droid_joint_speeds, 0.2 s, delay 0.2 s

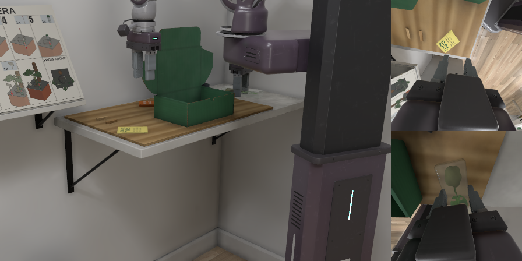R joints -19 50 28 81 0 21 -17, 460 -55 63, 1 0 -100, 59 -81 0, 52. L joints 43 21 21 125 1 13 -112, 269 383 184, 0 0 -100, -92 -39 0, 40. Torso joints 850. Base. Camera -1020 825 434, 86 -41 -29, -42 -91 3

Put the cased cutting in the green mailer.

[-0.52, -0.24, -0.09, 0.10, 0.03, 0.25, -0.86, 0.48, -0.01, 0.00, 0.00, 0.00, -0.01, 0.00, 0.02, 0.58, 0.000, 0.000, 0.000, 0.00]
